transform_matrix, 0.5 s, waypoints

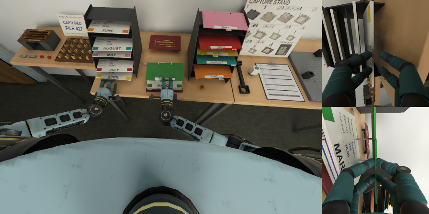R 496 -5 96, 100 3 -1, 1 -1 100, 0, tips 19 -6 130, 19 6 131, -19 6 131, -19 -6 130. L 487 321 50, 96 -4 -27, -27 1 -96, 13, tips 19 15 131, 19 -14 131, -19 -14 131, -19 14 131. Base. Head 4 67. Camera 110 5 615, 39 2 -92, 6 -100 0
right matrix: -0.033 0.012 0.999 0.496 0.999 -0.007 0.033 -0.005 0.007 1.000 -0.012 0.096; gripper: 0.000; thumb: 0.019 -0.006 0.130; index: 0.019 0.006 0.131; middle: -0.019 0.006 0.131; ring: -0.019 -0.006 0.130
left matrix: -0.039 -0.274 0.961 0.487 -0.999 0.009 -0.038 0.321 0.001 -0.962 -0.275 0.050; gripper: 0.013; thumb: 0.019 0.015 0.131; index: 0.019 -0.014 0.131; middle: -0.019 -0.014 0.131; ring: -0.019 0.014 0.131
base: 0.000 0.000 0.000
head: 0.063 1.166

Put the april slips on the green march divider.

right matrix: -0.032 0.143 0.989 0.498 0.999 -0.001 0.032 -0.005 0.005 0.990 -0.143 0.071; thumb: 0.019 0.009 0.123; index: 0.019 -0.020 0.114; middle: -0.019 -0.019 0.115; ring: -0.019 0.017 0.115
left matrix: -0.039 -0.274 0.961 0.518 -0.999 0.009 -0.037 0.320 0.001 -0.962 -0.275 0.050; ring: -0.019 0.014 0.132
